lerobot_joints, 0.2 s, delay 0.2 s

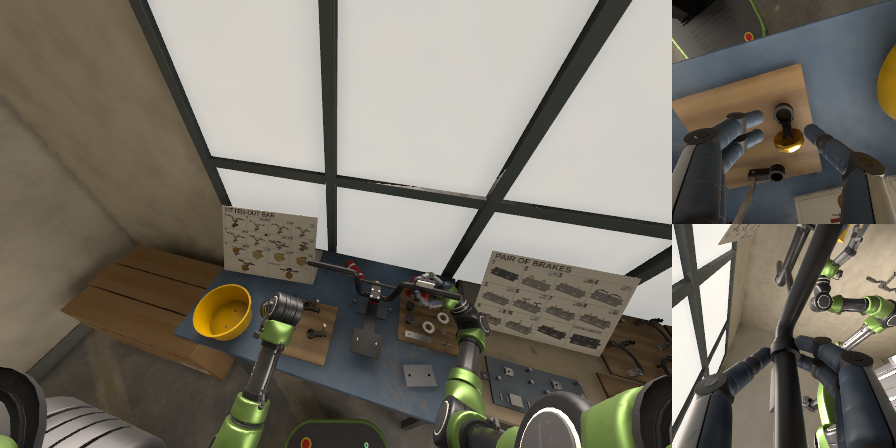R joints 34 7 70 127 -88 154, 490 -255 1014, 5 93 36, -86 23 -46, 23, tips 0 -20 145, 12 20 146, -12 19 146. L joints -16 -9 118 -38 -92 -116, 424 194 856, 0 0 -100, 56 83 0, 44, tips 0 31 146, 12 -30 147, -12 -30 147. Torso joints 642. Base. Camera 115 0 1652, 72 1 -69, 1 -100 0
{"right_j1.pos": 33.9, "right_j2.pos": 6.6, "right_j3.pos": 70.2, "right_j4.pos": 126.7, "right_j5.pos": -87.7, "right_j6.pos": 153.7, "right_grip.pos": 18, "right_thumb_x.pos": 0.0, "right_thumb_y.pos": -20.3, "right_thumb_z.pos": 145.4, "right_index_x.pos": 11.5, "right_index_y.pos": 20.1, "right_index_z.pos": 145.9, "right_middle_x.pos": -11.5, "right_middle_y.pos": 18.5, "right_middle_z.pos": 146.5, "left_j1.pos": -15.7, "left_j2.pos": -9.4, "left_j3.pos": 117.6, "left_j4.pos": -37.6, "left_j5.pos": -92.3, "left_j6.pos": -115.5, "left_grip.pos": 35, "left_thumb_x.pos": 0.0, "left_thumb_y.pos": 31.1, "left_thumb_z.pos": 145.6, "left_index_x.pos": 11.5, "left_index_y.pos": -30.1, "left_index_z.pos": 146.9, "left_middle_x.pos": -11.5, "left_middle_y.pos": -29.6, "left_middle_z.pos": 146.6, "t1.pos": 642.4, "forward.pos": 0.0, "left.pos": 0.0, "turn_left.pos": 0.0}

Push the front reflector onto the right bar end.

{"right_j1.pos": 34.6, "right_j2.pos": 5.5, "right_j3.pos": 72.1, "right_j4.pos": 124.9, "right_j5.pos": -85.7, "right_j6.pos": 157.3, "right_grip.pos": 5, "right_thumb_x.pos": 0.0, "right_thumb_y.pos": 14.6, "right_thumb_z.pos": 125.7, "right_index_x.pos": 11.5, "right_index_y.pos": -7.0, "right_index_z.pos": 133.8, "right_middle_x.pos": -11.5, "right_middle_y.pos": -8.6, "right_middle_z.pos": 133.3, "left_j1.pos": -15.7, "left_j2.pos": -9.4, "left_j3.pos": 117.7, "left_j4.pos": -37.6, "left_j5.pos": -92.3, "left_j6.pos": -115.5, "left_grip.pos": 35, "left_thumb_x.pos": 0.0, "left_thumb_y.pos": 31.1, "left_thumb_z.pos": 145.6, "left_index_x.pos": 11.5, "left_index_y.pos": -29.5, "left_index_z.pos": 146.8, "left_middle_x.pos": -11.5, "left_middle_y.pos": -29.7, "left_middle_z.pos": 146.5, "t1.pos": 642.2, "forward.pos": 0.0, "left.pos": 0.0, "turn_left.pos": 0.0}
